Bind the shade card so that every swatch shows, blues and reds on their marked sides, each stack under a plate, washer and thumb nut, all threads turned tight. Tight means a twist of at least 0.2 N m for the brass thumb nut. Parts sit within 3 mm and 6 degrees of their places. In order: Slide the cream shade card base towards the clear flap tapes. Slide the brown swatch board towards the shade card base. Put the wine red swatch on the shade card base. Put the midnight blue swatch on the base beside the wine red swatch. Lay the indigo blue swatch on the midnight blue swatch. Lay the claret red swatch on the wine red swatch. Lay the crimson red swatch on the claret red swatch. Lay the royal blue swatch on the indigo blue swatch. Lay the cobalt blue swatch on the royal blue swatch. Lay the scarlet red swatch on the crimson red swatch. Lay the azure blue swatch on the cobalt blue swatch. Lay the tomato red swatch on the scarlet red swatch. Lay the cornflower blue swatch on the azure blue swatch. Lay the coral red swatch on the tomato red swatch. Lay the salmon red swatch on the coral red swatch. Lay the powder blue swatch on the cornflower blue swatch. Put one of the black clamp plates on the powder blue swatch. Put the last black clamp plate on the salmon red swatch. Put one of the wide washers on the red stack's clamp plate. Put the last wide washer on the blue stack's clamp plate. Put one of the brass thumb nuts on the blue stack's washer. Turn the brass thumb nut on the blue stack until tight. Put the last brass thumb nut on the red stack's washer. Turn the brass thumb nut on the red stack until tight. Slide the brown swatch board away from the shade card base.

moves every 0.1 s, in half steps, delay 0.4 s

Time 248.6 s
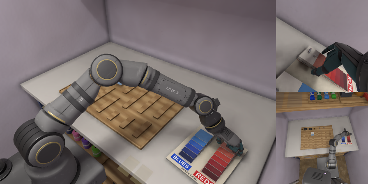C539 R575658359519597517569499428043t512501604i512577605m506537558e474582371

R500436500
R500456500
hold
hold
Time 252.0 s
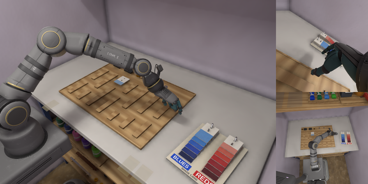C539 R528647402521596519570499429043t512501604i512577605m506537562e426575406

R396500614507496496500
R397502615507496496500
R397502615506496497500
R396502616504496496500
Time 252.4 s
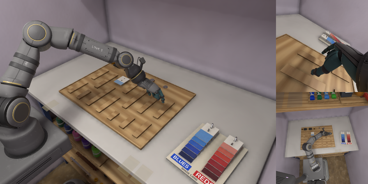C539 R512647420524595522572499431043t512501604i512577605m506537562e411572413

R396502616504496496500
R396504616506496494500
R397506615507496496500
R402514611507496496500
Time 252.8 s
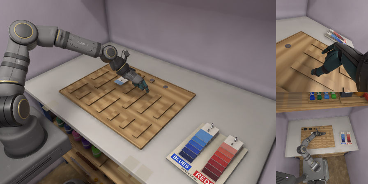C539 R496647438525593526573499432043t512501604i512577605m506537562e397573418

R409524604507496496500
R428540581
R449548557
R472544531501498499500
